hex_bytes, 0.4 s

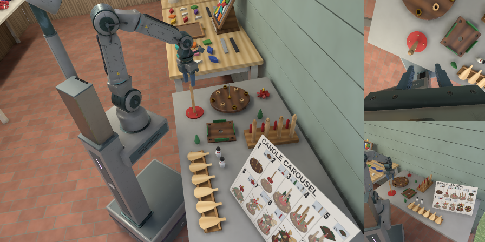R -70 777 1129, 0 100 -1, 61 0 -79, 45. Base. Camera 1027, -10 67 73, 99 14 0

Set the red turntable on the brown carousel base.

8FF6928BA80F80489D970800800800
